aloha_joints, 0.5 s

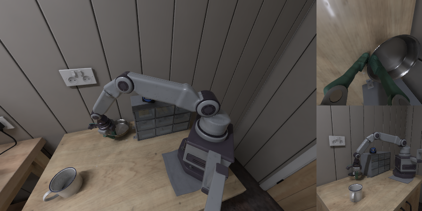R joints -20 73 67 -18 42 17, 502 137 35, 7 -20 -98, 28 -94 21, 3. Camera 43 383 565, 40 -72 -57, -87 -48 0
[-0.353, 1.270, 1.163, -0.318, 0.738, 0.305, 0.03]

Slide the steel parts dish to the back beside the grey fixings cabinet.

[-0.344, 1.279, 1.141, -0.315, 0.749, 0.292, 0.00]
